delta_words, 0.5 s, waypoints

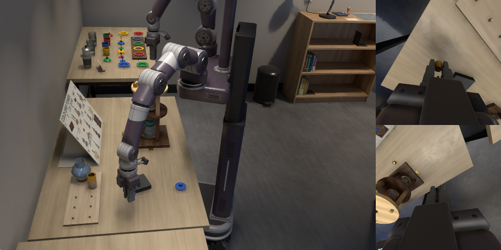R -153 742 1930, 0 100 0, 24 0 97, 13. L -178 1018 1088, 0 100 -1, -63 1 77, 21. Base. Camera 1103, 3 52 85, 100 -6 0

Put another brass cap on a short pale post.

R right 0 tipaway 0 L right 21 up 112 away 143 tipaway 1 close 9 B500500500
